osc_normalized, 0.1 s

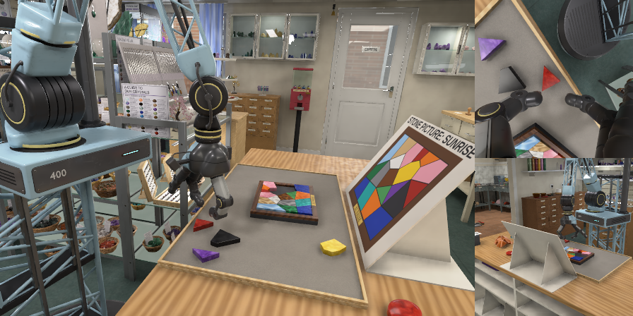R 439 132 45, -2 1 -100, -92 40 3, 38, tips 0 -32 158, 30 125 157, 0 30 160, -30 125 157. Camera 797 -408 383, -44 85 -30, 88 47 4

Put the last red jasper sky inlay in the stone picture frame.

[-0.007, -0.037, -0.034, 0.003, -0.004, -0.024, 0.49, 0.000, 0.000, 0.000, 0.000, 0.000, 0.000, 0.000, 0.000, 0.000, 0.000, 0.000, 0.000]
